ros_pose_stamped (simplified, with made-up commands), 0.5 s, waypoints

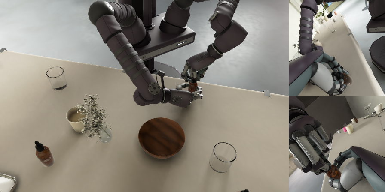R 582 -137 44, -35 87 -35, 92 38 1, 28, tips 15 18 139, 23 61 140, 7 61 141, -9 37 57, -23 36 52. L 577 -134 92, 0 1 -100, 44 90 1, 16, tips 14 -26 139, 24 -56 140, 7 -57 139, -9 -36 58, -23 -35 52. Camera 1112 -700 791, -59 35 -73, 51 86 -1
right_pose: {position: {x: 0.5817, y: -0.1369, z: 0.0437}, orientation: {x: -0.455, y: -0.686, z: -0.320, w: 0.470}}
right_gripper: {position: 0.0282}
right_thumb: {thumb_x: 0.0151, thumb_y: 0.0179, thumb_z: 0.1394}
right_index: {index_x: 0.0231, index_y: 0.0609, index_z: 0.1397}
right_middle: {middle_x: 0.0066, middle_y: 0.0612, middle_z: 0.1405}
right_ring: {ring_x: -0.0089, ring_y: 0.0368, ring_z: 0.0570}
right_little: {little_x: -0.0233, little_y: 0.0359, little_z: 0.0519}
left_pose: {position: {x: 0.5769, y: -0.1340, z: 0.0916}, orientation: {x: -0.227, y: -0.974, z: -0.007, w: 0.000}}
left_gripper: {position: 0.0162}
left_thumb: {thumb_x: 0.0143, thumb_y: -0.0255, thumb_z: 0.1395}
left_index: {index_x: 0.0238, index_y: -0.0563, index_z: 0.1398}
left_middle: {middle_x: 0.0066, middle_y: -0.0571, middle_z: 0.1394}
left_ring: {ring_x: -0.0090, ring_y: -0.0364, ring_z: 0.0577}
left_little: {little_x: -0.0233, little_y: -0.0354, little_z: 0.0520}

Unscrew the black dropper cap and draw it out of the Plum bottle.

right_pose: {position: {x: 0.5815, y: -0.1368, z: 0.0401}, orientation: {x: -0.456, y: -0.686, z: -0.318, w: 0.470}}
right_gripper: {position: 0.0132}
right_thumb: {thumb_x: 0.0141, thumb_y: 0.0559, thumb_z: 0.1274}
right_index: {index_x: 0.0202, index_y: 0.0416, index_z: 0.1313}
right_middle: {middle_x: 0.0056, middle_y: 0.0423, middle_z: 0.1315}
left_pose: {position: {x: 0.5765, y: -0.1337, z: 0.0914}, orientation: {x: 0.288, y: -0.958, z: 0.000, w: 0.000}}
left_gripper: {position: 0.0007}
left_thumb: {thumb_x: 0.0163, thumb_y: -0.0376, thumb_z: 0.1364}
left_index: {index_x: 0.0226, index_y: -0.0506, index_z: 0.1380}
left_middle: {middle_x: 0.0064, middle_y: -0.0530, middle_z: 0.1375}
left_ring: {ring_x: -0.0090, ring_y: -0.0365, ring_z: 0.0577}
left_little: {little_x: -0.0234, little_y: -0.0354, little_z: 0.0520}
